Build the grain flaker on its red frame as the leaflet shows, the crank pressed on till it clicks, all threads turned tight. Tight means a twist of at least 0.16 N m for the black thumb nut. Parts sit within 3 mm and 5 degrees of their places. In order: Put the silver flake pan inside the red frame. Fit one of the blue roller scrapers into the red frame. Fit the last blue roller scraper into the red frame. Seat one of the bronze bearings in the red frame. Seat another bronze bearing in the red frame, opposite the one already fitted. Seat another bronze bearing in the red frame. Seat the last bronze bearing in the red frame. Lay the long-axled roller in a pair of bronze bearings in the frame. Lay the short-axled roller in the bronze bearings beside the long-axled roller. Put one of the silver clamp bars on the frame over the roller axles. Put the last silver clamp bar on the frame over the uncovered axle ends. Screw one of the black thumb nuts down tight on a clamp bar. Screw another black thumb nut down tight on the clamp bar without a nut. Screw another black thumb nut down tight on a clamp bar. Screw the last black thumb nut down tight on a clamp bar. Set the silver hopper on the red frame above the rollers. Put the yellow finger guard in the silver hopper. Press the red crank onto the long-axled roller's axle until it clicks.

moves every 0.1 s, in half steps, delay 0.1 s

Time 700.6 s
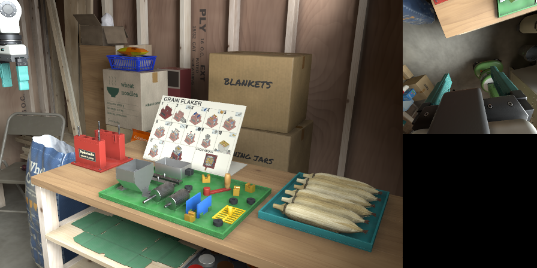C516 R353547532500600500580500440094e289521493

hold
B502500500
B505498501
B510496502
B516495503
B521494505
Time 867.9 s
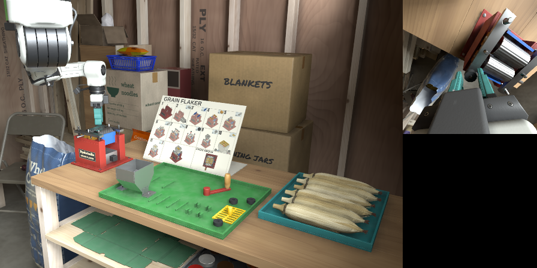C516 R387601636500600500526500403036e365534557

R502498501500386500500
R500498500499386502500
R501500498500386500500
R500500500500386500500
R500500500500386500500e500500500
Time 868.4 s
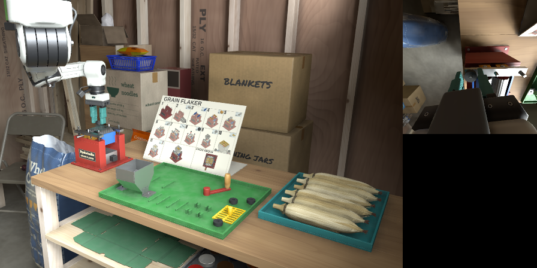C516 R387601636500600500596500472036e365535557

R500500500500386500500
R500498500500386500500
R501500498500386500500
R502500499500386500500
R500498500500386500500e502502501
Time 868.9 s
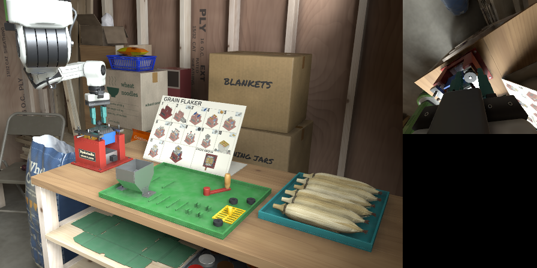C516 R387601636500600500574500568036e366537556

R500498500500384500500
R500498500499384502500
R501500498500386500500
R500500500500386500500e501504498
R498500499500386500500
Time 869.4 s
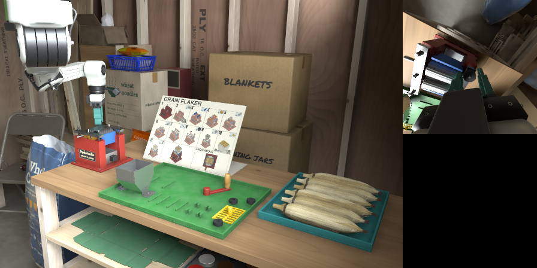C516 R387601636500600500480500598036e366539556

R500498500501386502500
R501500498500410500500
R500498500500454500500
R500500500
hold
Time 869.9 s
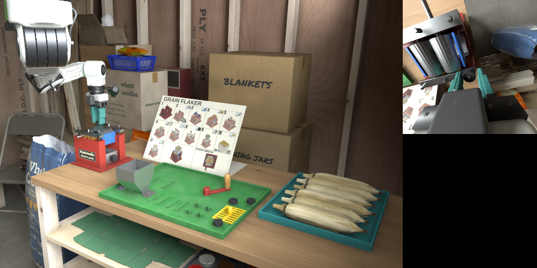C516 R387600636500600500420500560036e367540556

R500500500500500500464
hold
hold
hold
hold
hold
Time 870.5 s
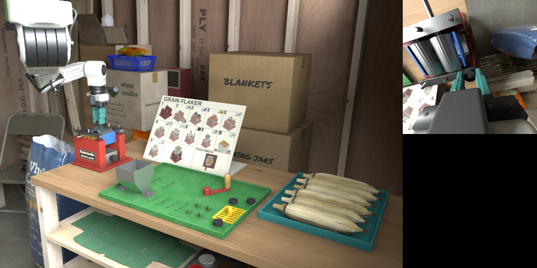C516 R387601636500600500420500560028e367540556

R498498499502524501500
R498498499502564501500
R498498499500596500500e495488503
R498498501500608500500
R498498501500608500500
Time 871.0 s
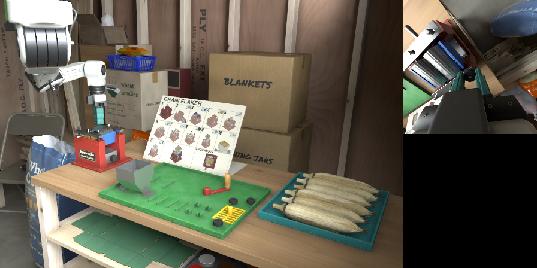C516 R387601636500600500457500590028e366539556

R498498501500608500500
R498498501500610500500
R498498501500610500500e497486503
R498498501500608500500
R498498501500608500500
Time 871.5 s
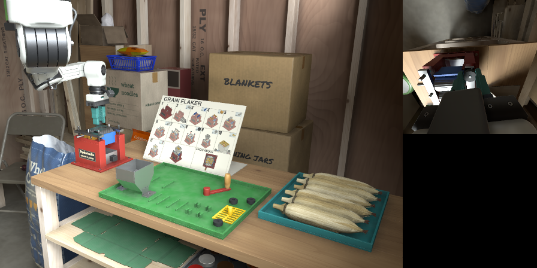C516 R387601636500600500551500586028e366538556

R497498503500610500500
R497498503500610500500
R497498503502610501500e496490501
R497498503502610501500
R497498503502608501500
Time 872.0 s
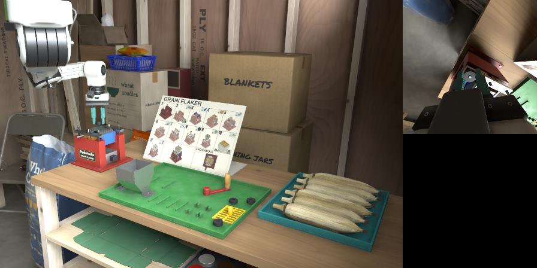C516 R387601636500600499600500507028e365536557

R499498504502608501500
R499498504501610498500
R499498504501610498500e498490501
R499498502501610498500
R499498502502608501500
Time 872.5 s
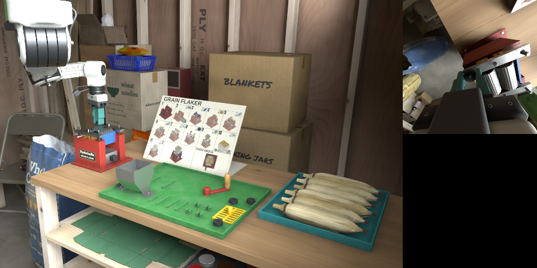C516 R387601636500600499562500421028e365535557

R499498502500608500500
R499498502501610498500
R499498502501610498500e498490501
R499498502500610500500
R499498502502586501500
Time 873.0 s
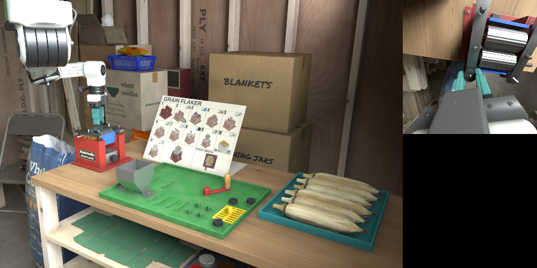C516 R387601636500600499470499405027e365534557

R500498500500544500500
R500498500500516500500
hold
hold
R501498498500502500511
hold
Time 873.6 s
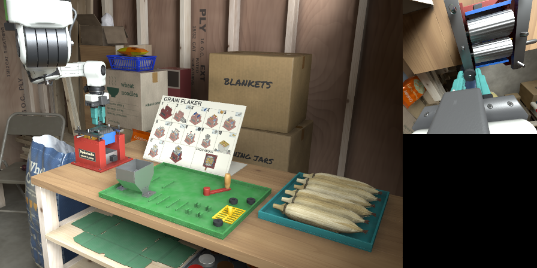C516 R387601636500600500445500417027e365533557

hold
hold
R500496500
R500478500
R506458495500498500500
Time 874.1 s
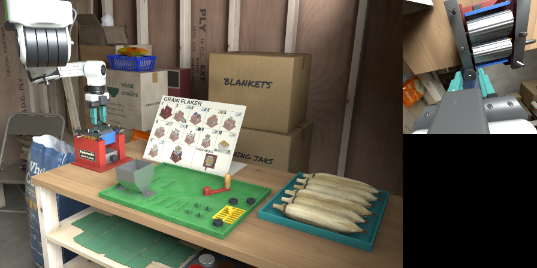C516 R387600636500600500444499417038e365533557

R525444478500490500500
R550446458500482500503
R571466441500474500500e473500486
R580490432500468500500e481512486
R585510429498466499500e495524490
